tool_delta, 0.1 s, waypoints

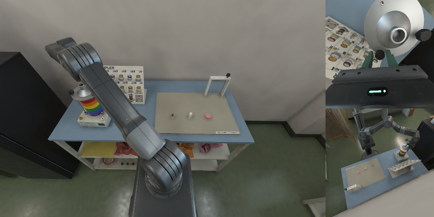R -485 530 687, 0 100 0, -82 0 -57, 38. Base. Head 1 49. Camera 1571, 0 76 65, 100 0 0

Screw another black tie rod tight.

R500499501499500594486 B500499500 E499500
